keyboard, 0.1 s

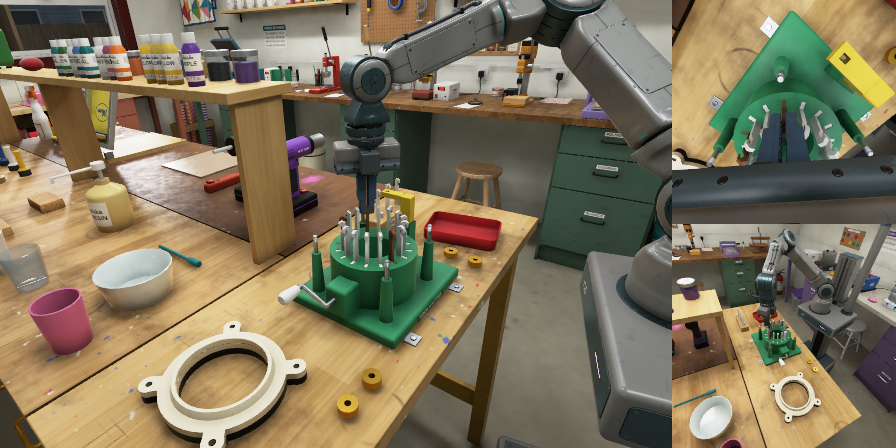R 44 299 670, 0 100 0, 99 0 12, 4. Camera 1312, -2 44 90, 100 4 0

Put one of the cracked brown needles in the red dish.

> r9 x4
